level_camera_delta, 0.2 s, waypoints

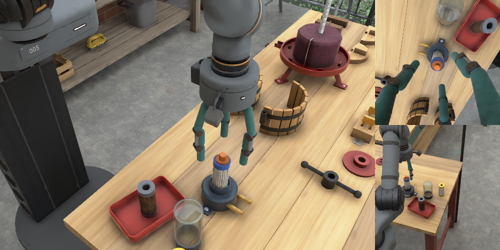R 73 538 506, 1 100 0, -92 1 -38, 82. Base. Camera 1465, 0 68 73, 100 0 0

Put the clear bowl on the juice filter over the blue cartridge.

R489493483500502501500 B500500500
